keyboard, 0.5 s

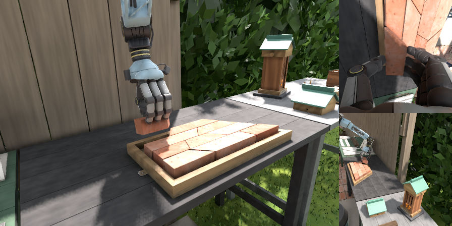R -67 231 660, 14 97 -22, 54 -26 -80, 48, tips 0 -36 175, 30 35 178, 0 35 178, -30 35 178. Base. Camera 363, -1 33 95, 100 4 0

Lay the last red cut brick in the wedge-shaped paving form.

> a2 f17 w2 x15
